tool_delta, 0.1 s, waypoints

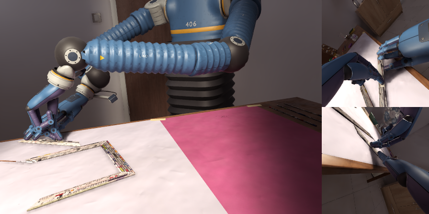R -334 301 755, -27 96 -8, -56 -22 -80, 32, tips 62 120 83, 28 162 111, 4 172 117, -18 163 112. L -315 242 633, 5 100 1, 98 -5 17, 0, tips 14 -30 144, 16 -44 141, 6 -35 77, -9 -33 63. Camera 1014, -2 28 96, 100 8 0

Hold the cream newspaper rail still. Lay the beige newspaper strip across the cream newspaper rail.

R500500500502500500499t500500500i500500499m500500500r500500500 L500500500500500500513t501510500i499479501m501500502r500501507
